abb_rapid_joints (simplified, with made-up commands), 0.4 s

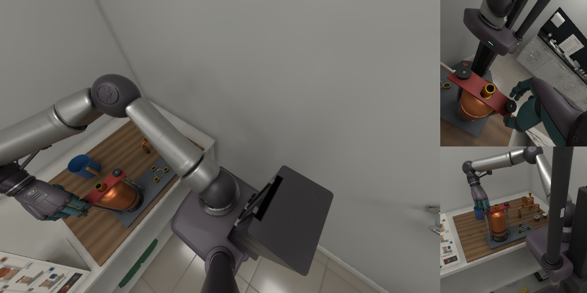R joints -1 54 63 72 -16 100 -123, 405 288 1029, 0 0 -100, -100 -5 0, 41, tips 16 18 124, 24 75 125, 6 75 125, -10 40 66, -21 39 60. Torso joints 678. Base. Camera -18 100 1548, 30 -42 -86, -81 -58 0
MoveAbsJ [-1.3,54.3,62.7,71.8,-16.1,100.3,-122.8], v10, fine, tool0;
g_MoveTo 41.4;
Set_thumb [15.5,18.2,124.3];
Set_index [23.7,74.6,125.3];
Set_middle [6.4,74.6,124.8];
Set_ring [-10.1,39.9,66.2];
Set_little [-21.2,38.8,59.6];
Set_torso [678.0];
Set_base [0.0,0.0,0.0];

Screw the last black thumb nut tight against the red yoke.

MoveAbsJ [-0.5,53.9,62.5,72.5,-15.0,99.0,-121.1], v10, fine, tool0;
g_MoveTo 9.1;
Set_thumb [14.8,33.4,124.4];
Set_index [23.8,60.2,125.5];
Set_middle [6.4,59.9,125.0];
Set_ring [-10.2,40.0,65.8];
Set_little [-21.2,39.3,59.2];
Set_base [0.1,0.0,0.0];
